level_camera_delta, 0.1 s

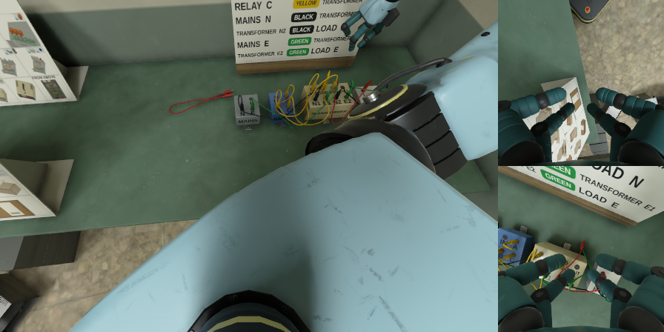R 324 387 577, -10 98 19, 89 0 46, 32, tips 19 -24 109, 19 24 109, -19 17 131, -19 -17 131. L -515 269 41, 0 100 0, -14 0 -99, 32, tips 19 24 109, 19 -24 109, -19 -17 131, -19 17 131. Base. Head -40 68. Camera 594, 0 93 38, 100 0 0

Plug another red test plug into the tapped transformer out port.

R504538509506540502500i500500500m500500499r500500500 L500500500500500500499t500500500i500500500m500501500r500499500 B500500500
